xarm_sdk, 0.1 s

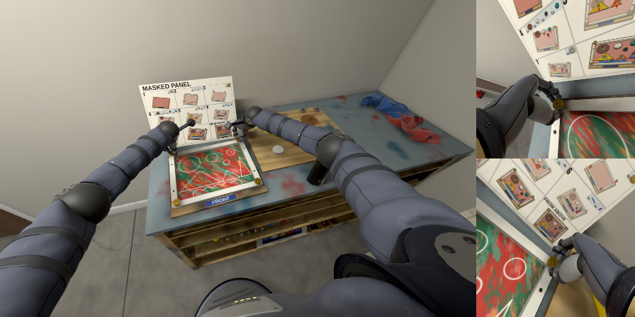R 731 -214 919, 0 0 -100, 99 13 0, 18, tips 14 31 124, 24 64 125, 6 63 125, -10 40 64, -21 39 57. L 731 106 919, 0 1 -100, -89 -46 0, 18, tips 17 -30 124, 24 -62 125, 6 -63 125, -10 -40 64, -21 -39 58. Base. Head -17 49. Camera 125 -25 1498, 63 -19 -76, -29 -96 0
right.set_servo_cartesian([730.9, -214.0, 918.6, -179.8, -0.2, 97.7])
right.set_gripper_position(159)
right.move_thumb(13.7, 30.6, 123.6)
right.move_index(24.0, 64.0, 125.0)
right.move_middle(6.1, 63.2, 124.8)
right.move_ring(-9.8, 40.1, 63.8)
right.move_little(-21.0, 39.3, 57.5)
left.set_servo_cartesian([731.4, 106.0, 919.1, -180.0, 0.4, -62.7])
left.set_gripper_position(160)
left.move_thumb(16.5, -29.7, 123.9)
left.move_index(23.8, -62.4, 124.9)
left.move_middle(5.9, -63.2, 124.7)
left.move_ring(-9.7, -40.1, 64.2)
left.move_little(-21.1, -39.2, 58.1)
base.move(0.0, 0.0, 0.0)
head.move(-16.9, 49.0)

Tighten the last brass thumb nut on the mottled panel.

right.set_servo_cartesian([731.4, -212.8, 918.6, -179.7, 0.3, 76.9])
right.set_gripper_position(26)
right.move_thumb(16.9, 48.6, 117.8)
right.move_index(22.6, 56.2, 122.5)
right.move_middle(5.5, 54.2, 121.0)
right.move_ring(-9.8, 40.1, 60.9)
right.move_little(-20.0, 39.3, 55.2)
left.set_servo_cartesian([731.2, 107.5, 919.0, -180.0, 0.3, -83.4])
left.set_gripper_position(20)
left.move_thumb(17.3, -53.0, 115.4)
left.move_index(21.8, -52.3, 121.3)
left.move_middle(5.4, -53.1, 120.3)
left.move_ring(-9.7, -40.1, 61.3)
left.move_little(-20.0, -39.1, 55.1)
head.move(-17.1, 49.0)
